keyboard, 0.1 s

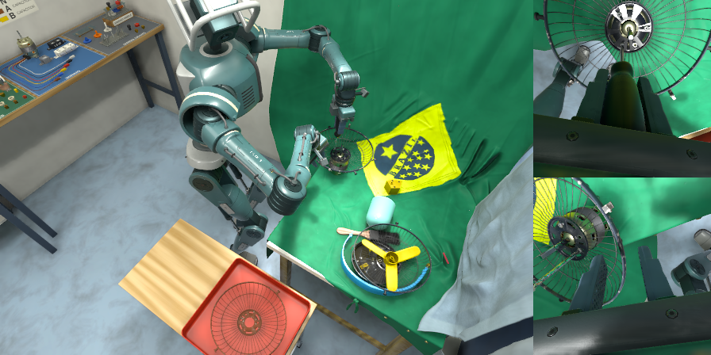R 167 924 812, 32 91 26, -70 41 -58, 35. L 247 845 906, 0 100 -1, 20 0 -98, 29. Base. Camera 1820, -3 78 62, 100 4 0

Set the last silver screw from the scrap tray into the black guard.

L> w1 e13 x29
